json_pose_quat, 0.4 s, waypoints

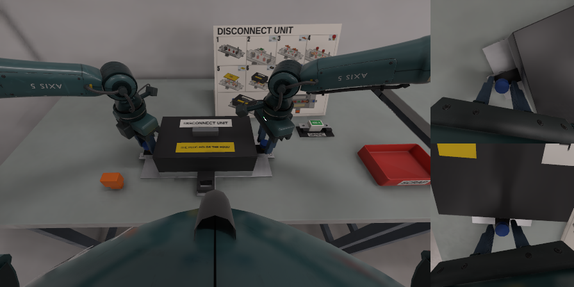R 446 -146 50, 0 0 -100, 95 30 0, 36. L 442 197 49, 1 0 -100, -56 -83 0, 36. Base. Head 0 50. Camera 106 0 458, 64 0 -77, 0 -100 0
{"right": {"position": [0.446, -0.146, 0.050], "rotation": [0.000, -0.590, -0.807, 0.001], "gripper": 0.036}, "left": {"position": [0.442, 0.197, 0.049], "rotation": [0.001, -0.956, 0.292, -0.002], "gripper": 0.036}, "base": [0.000, 0.000, 0.000], "head": [-0.001, 0.873]}

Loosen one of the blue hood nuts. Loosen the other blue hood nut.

{"right": {"position": [0.447, -0.146, 0.050], "rotation": [0.000, -0.602, -0.798, 0.001], "gripper": 0.016}, "left": {"rotation": [0.001, -0.952, 0.307, -0.002], "gripper": 0.016}}
